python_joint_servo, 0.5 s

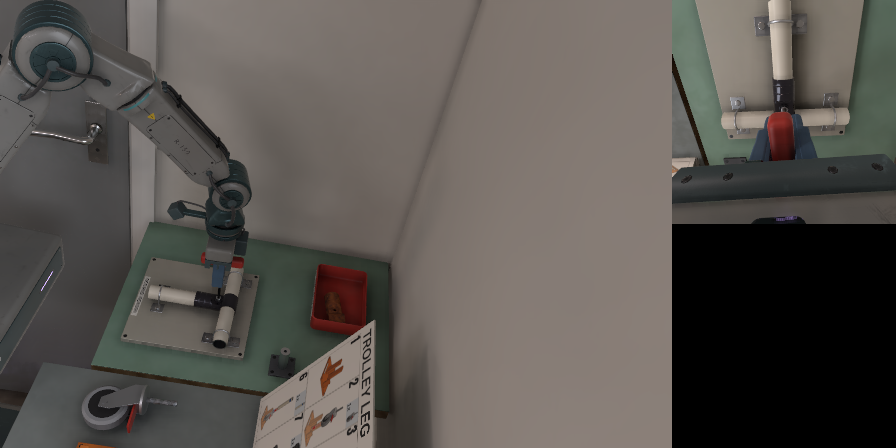R joints -27 28 -6 112 4 41 14, 486 178 103, -1 0 -100, -8 100 0, 17. Torso joints 499. Base. Camera 622 -706 1041, 5 76 -65, 98 10 19
arm.servo_j([-0.476, 0.480, -0.101, 1.963, 0.074, 0.707, 0.245])
arm.gripper.move(0.017)
torso.move(0.499)
base.move(0.000, 0.000, 0.000)

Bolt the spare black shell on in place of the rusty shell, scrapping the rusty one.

arm.servo_j([-0.709, 0.516, -0.386, 1.955, 0.283, 0.722, 1.253])
arm.gripper.move(0.000)
